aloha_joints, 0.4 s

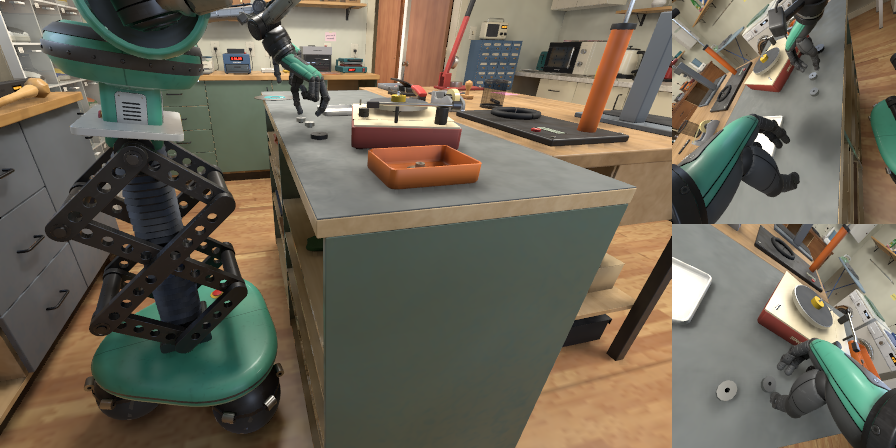R joints 115 18 -107 123 72 -99 137, 392 -17 907, -1 0 -100, 84 -55 -1, 35, tips 15 22 124, 24 72 126, 6 72 126, -10 40 66, -22 39 59. L joints 94 89 -81 123 112 -62 -33, 412 257 960, -1 0 -100, -47 88 0, 46, tips 15 -16 124, 24 -77 126, 7 -77 125, -10 -40 66, -22 -39 60. Torso joints 216. Base. Camera 72 -900 1057, 37 80 -47, 91 -41 1
[1.639, 1.561, -1.406, 2.143, 1.950, -1.075, -0.573, 0.48, 0.015, -0.016, 0.124, 0.024, -0.077, 0.126, 0.007, -0.077, 0.125, -0.010, -0.040, 0.066, -0.022, -0.039, 0.060, 2.013, 0.313, -1.871, 2.147, 1.253, -1.723, 2.392, 0.36, 0.015, 0.022, 0.124, 0.024, 0.072, 0.126, 0.006, 0.072, 0.126, -0.010, 0.040, 0.066, -0.022, 0.039, 0.059, 0.216, 0.000, 0.000, 0.000]

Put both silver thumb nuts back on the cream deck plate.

[1.639, 1.561, -1.406, 2.143, 1.949, -1.075, -0.572, 0.48, 0.015, -0.015, 0.124, 0.024, -0.077, 0.125, 0.007, -0.077, 0.125, -0.010, -0.040, 0.066, -0.022, -0.039, 0.060, 1.974, 0.288, -1.905, 2.126, 1.209, -1.705, 2.413, 0.36, 0.015, 0.022, 0.124, 0.024, 0.072, 0.126, 0.006, 0.072, 0.126, -0.010, 0.040, 0.065, -0.021, 0.039, 0.059, 0.216, 0.000, 0.000, 0.000]
